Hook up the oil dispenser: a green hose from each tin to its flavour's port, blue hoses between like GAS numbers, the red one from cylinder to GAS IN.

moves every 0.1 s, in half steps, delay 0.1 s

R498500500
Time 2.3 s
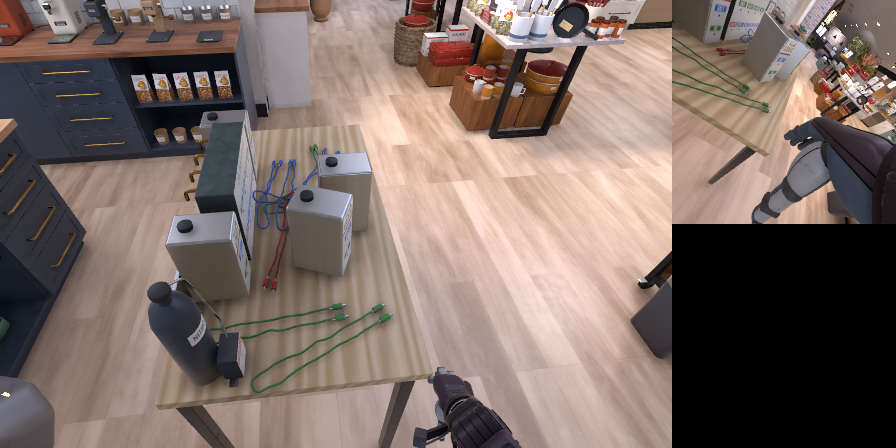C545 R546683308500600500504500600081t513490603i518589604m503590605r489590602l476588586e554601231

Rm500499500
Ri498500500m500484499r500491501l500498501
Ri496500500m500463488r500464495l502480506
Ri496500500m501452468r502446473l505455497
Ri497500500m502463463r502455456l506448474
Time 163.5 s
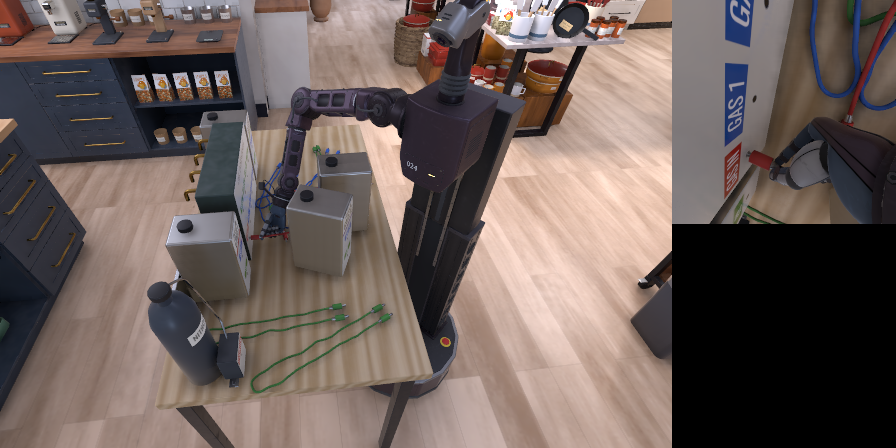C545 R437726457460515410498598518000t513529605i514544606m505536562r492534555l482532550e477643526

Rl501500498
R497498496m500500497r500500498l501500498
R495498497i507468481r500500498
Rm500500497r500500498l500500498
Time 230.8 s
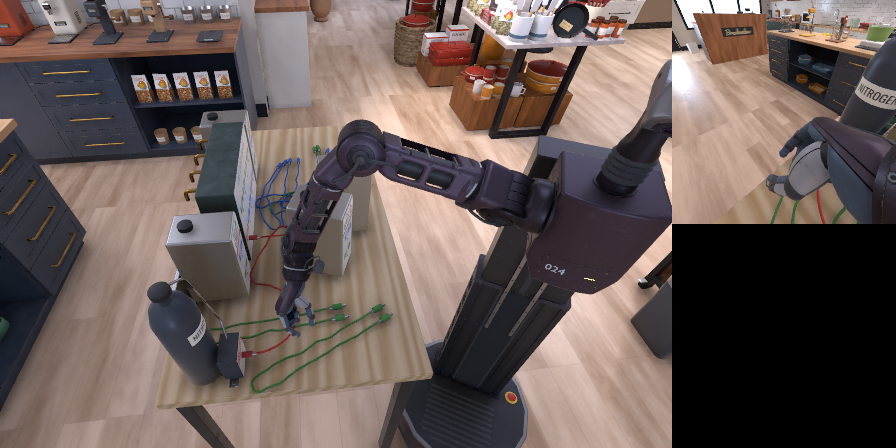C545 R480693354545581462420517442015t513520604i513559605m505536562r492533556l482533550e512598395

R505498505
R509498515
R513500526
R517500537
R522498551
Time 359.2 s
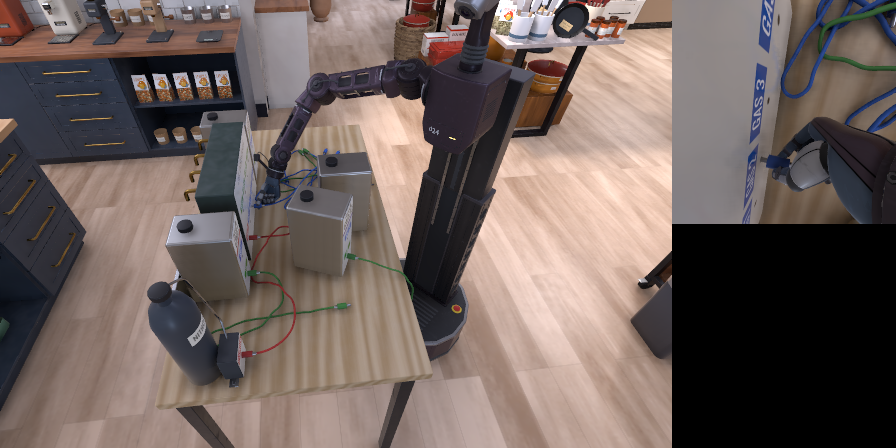C545 R429725495453533418509594533001t510531604i513552606m506538552r492536547l482536542e488641549

R489494494
R491494494
hold
hold
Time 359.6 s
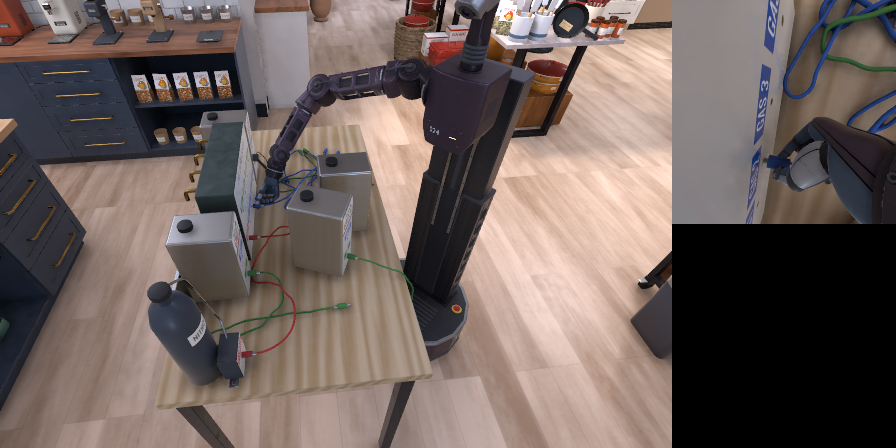C545 R428725495454533418509594533001t510531604i513552606m506538552r492536547l482536542e488642548

hold
hold
hold
hold
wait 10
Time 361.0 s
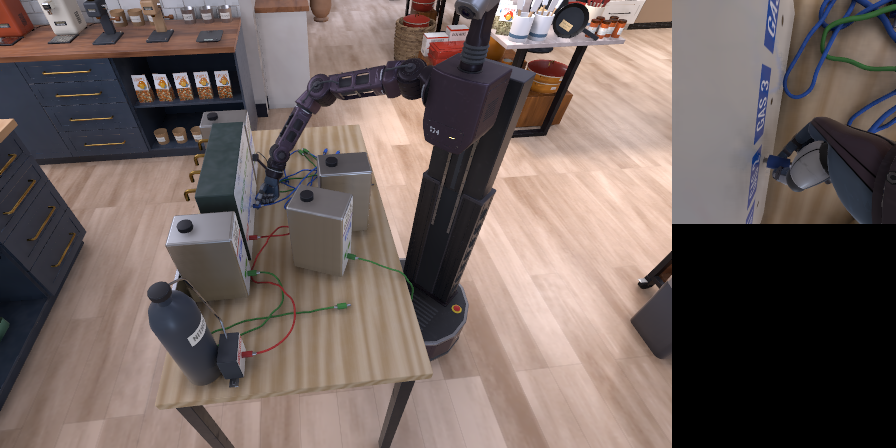C545 R428725495453533418509594533001t510531604i513552606m506538552r492536547l482536542e488642548

hold
R502496498m500500501l500500501
R506500499t505518492i504477490m500499502r500499501l501499502
R506500499t503501498i501494497m500499506r500498505l501498505
R504500499t502491500i499505499m500498507r500497506l501498506
R504498499t502490500i499506499m500500507r500499507l500499504
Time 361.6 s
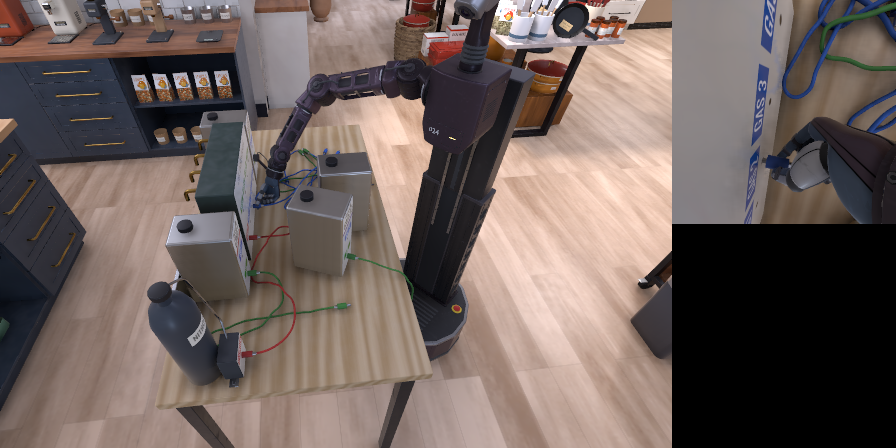C545 R428725495453532418508594532002t511530604i514552606m506537554r492535548l482534544e488642549

Rt502489501i499506500l500499503
Rt501495501m499501503l500500503
Ri500501500r500500501l500500503
Rt500501500l500500503
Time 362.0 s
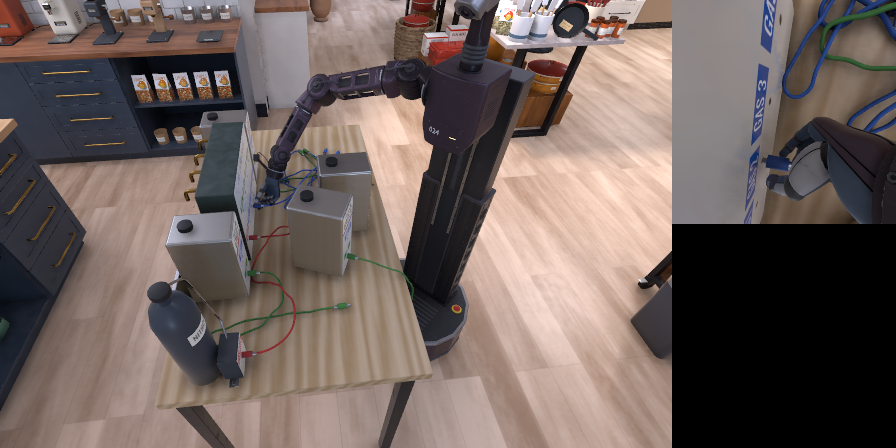C545 R428725495453532418508594532016t513519604i513559605m506537561r492534555l482533549e488642549

Ri500499500
Rl500500502
hold
hold
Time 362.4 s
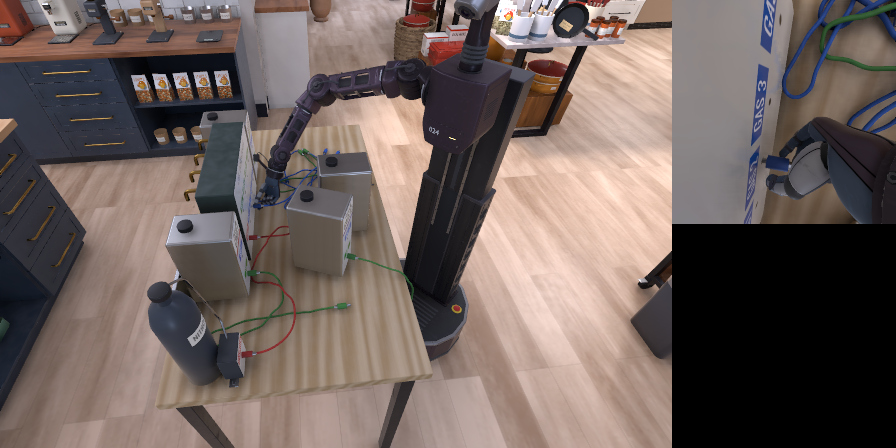C545 R428725495453532418508594532015t513520604i513559605m505537562r492534556l482532552e488642549

R504498501
Rl501500500
hold
Rl500500499
Rl500500499
hold
Rl500501499
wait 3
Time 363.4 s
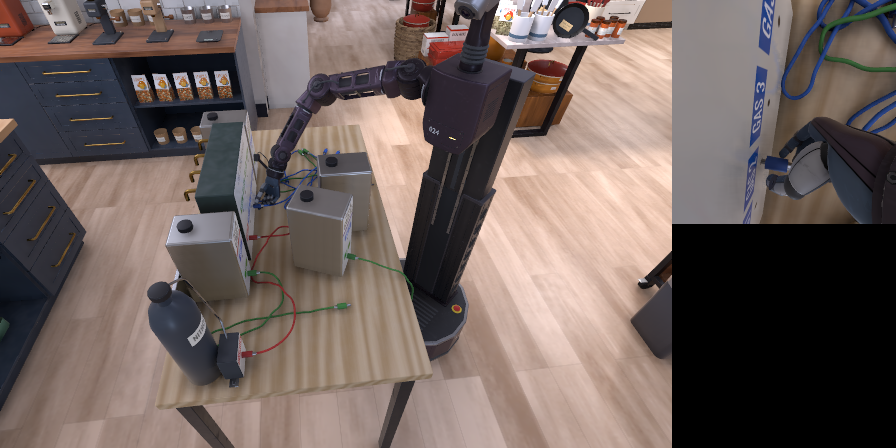C545 R428725495453532418508594532015t513520604i513559605m505537562r492534555l482533550e488642549

hold
hold
hold
hold
hold
Rl500499500
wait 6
Rl501501500
hold
hold
hold
hold
R512500500499498506500
R522502500498496513500
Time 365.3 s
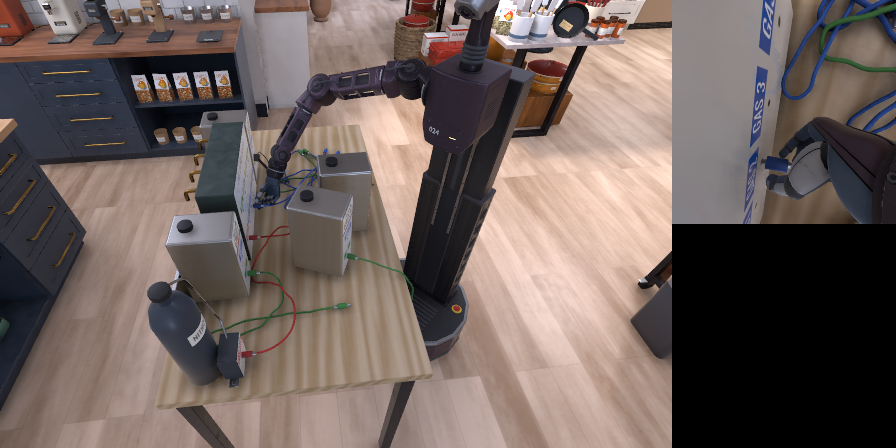C545 R428725495453532418508594532015t513520604i513559605m505537562r492534555l483533550e488642549

R527504503499496516500
R527504501499496515500
R520502500500496510500
hold
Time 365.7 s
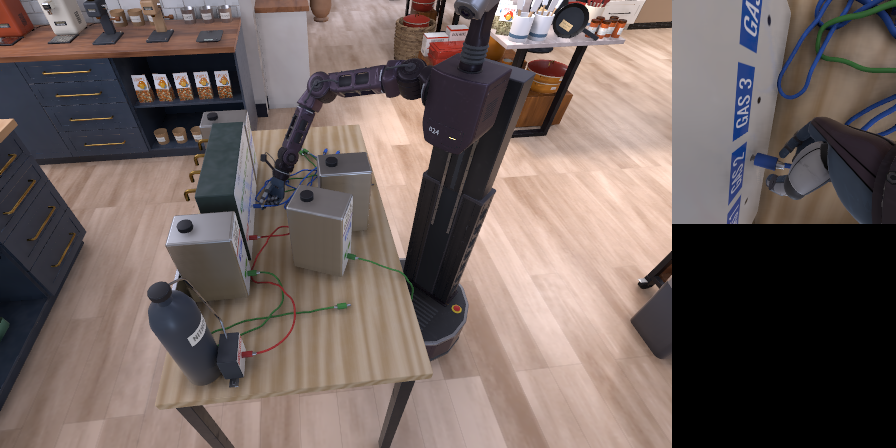C545 R432726496453527416498595531015t513520604i513559605m505537562r492534555l483533550e489641550

hold
Rl500500501
hold
hold
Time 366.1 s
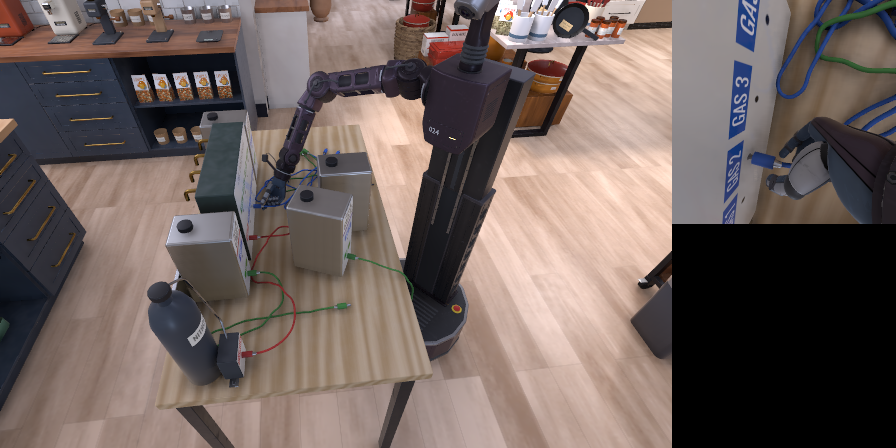C545 R433726496453526416496595532015t513520604i513559605m505537562r492534555l483533550e488640550

hold
hold
Rr500500501
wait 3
Rl499500500
hold
Rr499501500
hold
Rl501500500
hold
hold
